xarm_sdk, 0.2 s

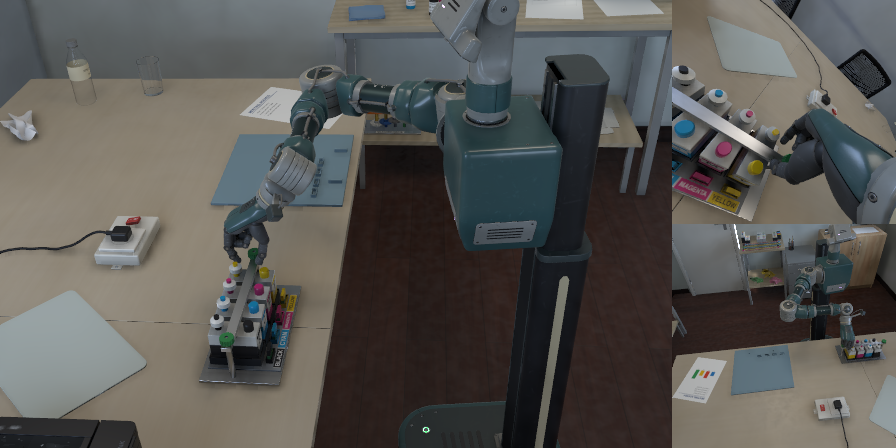R 502 -57 857, 0 0 -100, 99 -13 0, 16, tips 17 25 124, 15 69 126, 6 43 75, -10 40 66, -21 39 60. Base. Camera 313 1151 1768, 1 -82 -57, -100 3 -5
arm.set_servo_cartesian([501.6, -57.4, 857.1, -179.8, 0.1, 82.3])
arm.set_gripper_position(140)
arm.move_thumb(17.5, 25.2, 124.5)
arm.move_index(15.3, 68.8, 125.6)
arm.move_middle(6.5, 43.2, 74.6)
arm.move_ring(-9.9, 40.1, 66.1)
arm.move_little(-21.4, 38.7, 59.5)
base.move(0.0, 0.0, 0.0)

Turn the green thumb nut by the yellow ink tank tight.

arm.set_servo_cartesian([479.2, -64.0, 857.7, -179.9, 0.1, 82.3])
arm.set_gripper_position(133)
arm.move_thumb(15.5, 25.2, 124.4)
arm.move_index(14.8, 68.6, 124.7)
arm.move_middle(6.4, 43.2, 74.6)
arm.move_ring(-9.9, 40.1, 66.2)
arm.move_little(-21.2, 38.7, 59.5)
